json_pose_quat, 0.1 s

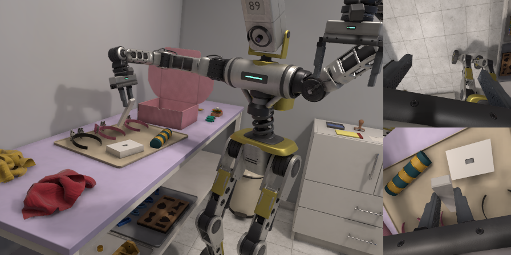R 375 -438 198, -11 25 -96, 99 6 -10, 23. L 392 395 442, 0 0 -100, 0 -100 0, 110. Base. Camera 1151 606 498, -72 -63 -29, -67 74 9
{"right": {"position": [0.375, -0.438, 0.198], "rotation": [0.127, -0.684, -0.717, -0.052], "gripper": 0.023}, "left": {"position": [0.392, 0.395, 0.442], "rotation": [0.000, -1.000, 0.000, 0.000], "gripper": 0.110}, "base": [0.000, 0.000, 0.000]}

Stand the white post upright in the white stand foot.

{"right": {"position": [0.401, -0.412, 0.211], "rotation": [0.208, -0.665, -0.702, -0.148], "gripper": 0.000}, "left": {"position": [0.392, 0.395, 0.441]}}
